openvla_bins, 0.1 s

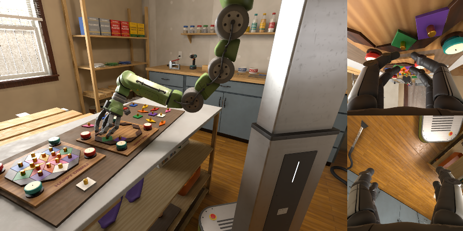R 768 -131 1143, -2 93 37, -98 6 -19, 126, tips 18 -74 147, 18 74 147, -18 74 147, -18 -74 147. L -311 72 798, -40 91 -10, 74 27 -61, 22, tips 19 19 146, 18 -19 146, -18 -18 147, -18 18 146. Base. Camera 442, 2 -93 -37

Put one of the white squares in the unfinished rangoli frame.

128 128 128 128 128 128 255 128 128 128 128 128 128 128 128 128 128 128 128 130 131 112 130 120 124 43 128 128 128 128 128 128 128 128 128 128 128 128 128 128 128
